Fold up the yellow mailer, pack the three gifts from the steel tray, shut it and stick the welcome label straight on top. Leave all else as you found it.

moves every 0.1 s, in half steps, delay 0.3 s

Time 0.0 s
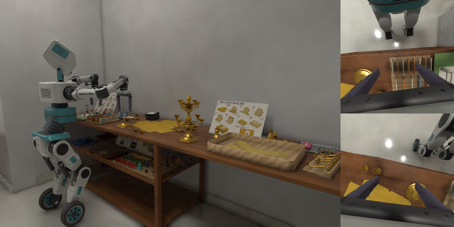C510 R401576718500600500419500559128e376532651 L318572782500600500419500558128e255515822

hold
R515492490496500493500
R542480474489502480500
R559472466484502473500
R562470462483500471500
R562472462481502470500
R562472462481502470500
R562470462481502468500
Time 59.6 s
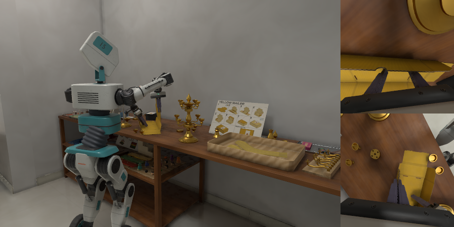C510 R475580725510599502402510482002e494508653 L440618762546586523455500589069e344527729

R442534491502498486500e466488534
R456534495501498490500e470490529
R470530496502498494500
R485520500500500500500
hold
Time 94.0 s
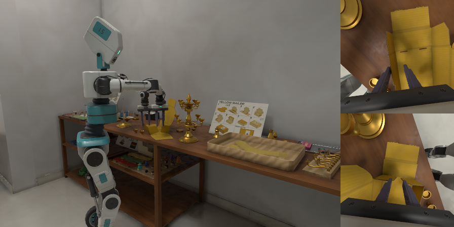C510 R479602686501600500405501469038e470518613 L446609722502600501595498531046e387509758

hold
L502502501500500500460
L504500501500500500500
L498502501
hold
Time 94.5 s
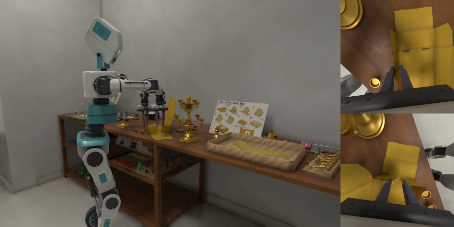C510 R478603686500600500405500469039e470518614 L446609722503600500595497530004e387509758

hold
hold
hold
hold
hold
hold
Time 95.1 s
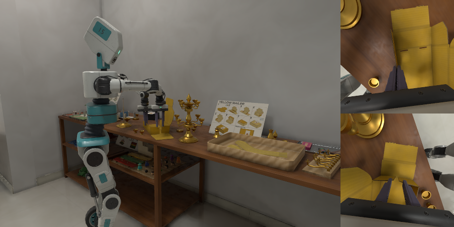C510 R479603686500600500405500469038e470518614 L446609722503600501595497531003e387509758

R505504505
R508504508
R508504502 L497502495
R504506493 L496502491
R501506482500502500500 L496502482499504504500
R498506475500504500500 L497502479499508502500
R496504474 L496502474
R496504474499504502500 L496502474499508502500
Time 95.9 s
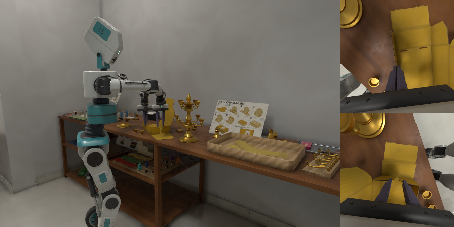C510 R479603686500600500405500469039e471518613 L446609721503600501595497532003e388509757

R497504481 L497502479
R500504485500502500500 L496502484499508502500
R500504492 L497502489
hold
L499502496
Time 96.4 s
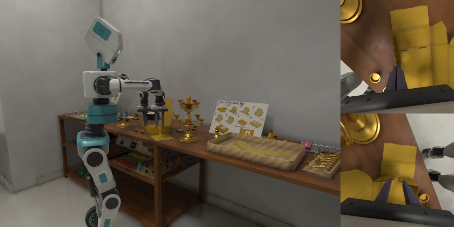C510 R478603680500600500404500472039e474517608 L446609716503600501595497530003e390509757

hold
hold
R503504505500496500500
R506504510500492500500 L499502496
R503504503 L501502490499508502500
R501506488499502502500 L502502484499510502500
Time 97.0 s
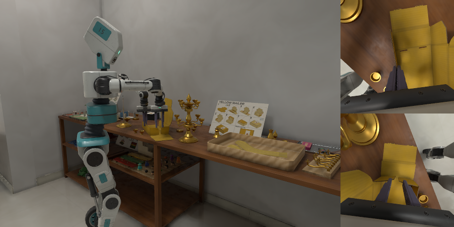C510 R478603679500600500404500472039e474517607 L445609715503600501595497530003e390509756

R501506473499506502500e512488478 L502502476499512502500
R499504465500508500500e516486471 L501502471499514502500
R498504462500510500500 L504502470499516502500
R500504463500510500500 L506502469499516502500
R501504463500510500500 L508502469499516502500
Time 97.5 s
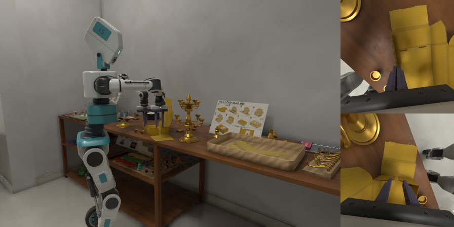C510 R478603677500600500404500472039e476515603 L446609712503600501596497527003e393509755

R501504465499510502500 L510502470499516502500
R503504466499510502500 L510502470499516502500
R503504464498510499500 L512502470499516502500e529496483
R503504464498508499500 L512502470499516502500e532496480
R505504464499508502500 L512502470499516502500
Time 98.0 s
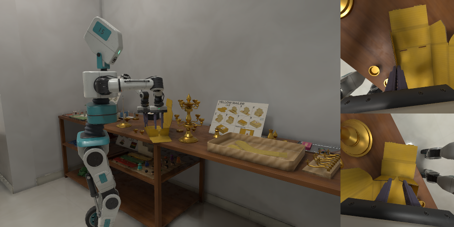C510 R477603668500600501402500480039e478514596 L448609706503600501598497519003e398510753

R505504464499508502500 L513502468499514502500
R505504464500508500500 L513502468499514502500
R506504470500508500500 L511502474499514502500
R503504480 L507502481
R503504488 L501502488499508502500
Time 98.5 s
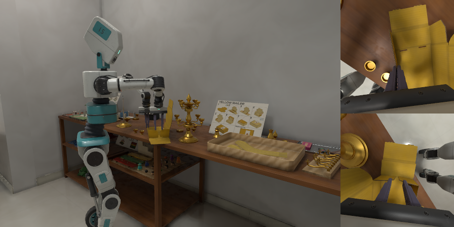C510 R478603658500600500401500488039e481513585 L452609698503600501599497510003e406509748

hold
R502504499498502499500
hold
hold
R502504499 L499502496499508502519
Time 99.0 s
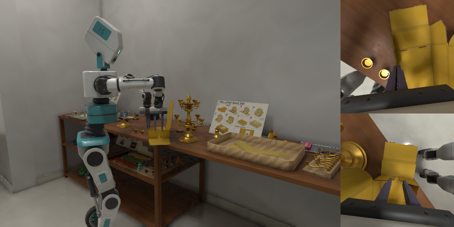C510 R478603654500600500400500491039e481512583 L454609695503600501600497507003e408510747

hold
L497502495499506502500
hold
hold
hold
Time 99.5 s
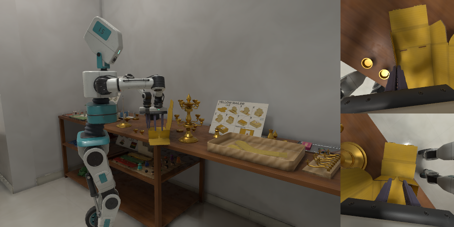C510 R478603654501600500400501492039e481512583 L454609695502600500600498506013e408510746

L504494501
R504508501 L504460507498496501500
R503510503500498500500 L506428516496488501495
R503514503500496500500 L508436531491480502500
R503516503 L512464542486472505491e461488523
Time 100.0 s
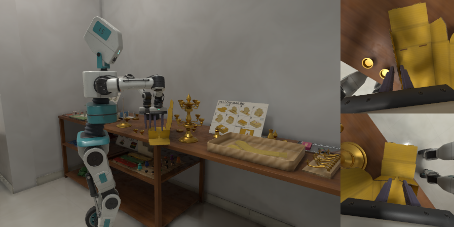C510 R478603654501600500400501492039e481512583 L454609695502600500600498504022e408510746

R503516503499498502500 L513484547484468504500
L514490547486466505497
L514494547486466505500
L515494545484468504500
L514494547484468504500
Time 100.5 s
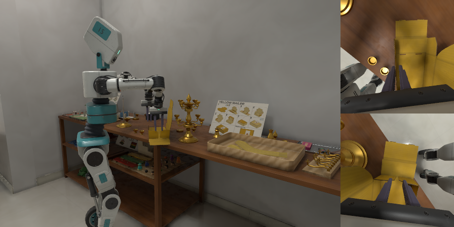C510 R478604655500600500401500490038e481513584 L456595705501599490596502527010e397506753

L514494547486468505496
L515494545486468505500
L517496546486468505495
L519498544487466503500e488504505
L522498541487466503500
